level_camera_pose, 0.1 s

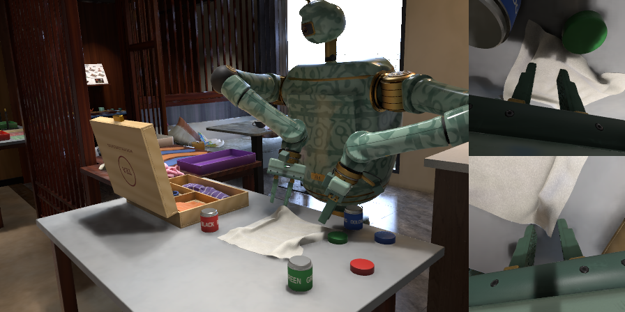R 119 386 1140, -27 94 -21, -96 -25 13, 31. L 227 389 997, -39 91 15, -45 -5 -89, 31. Base. Camera 437, -1 21 98, 100 5 0
R530597535473594479404475513031 L557597499461591515455495411031 B500500500

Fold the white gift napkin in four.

R528595535476595478405483527034 L556596498463591516453496412034
